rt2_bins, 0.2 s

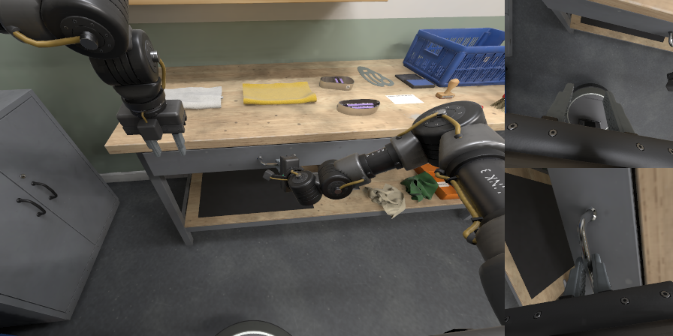R 650 -157 49, 89 14 -43, 43 0 90, 11. L 511 147 263, 14 0 -99, -3 -100 0, 46. Base. Head -6 46. Camera 132 -8 575, 69 -7 -72, -10 -100 0

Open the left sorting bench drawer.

0 125 128 129 129 129 128 255 128 128 128 128 128 128 147 128 128 128 128 128
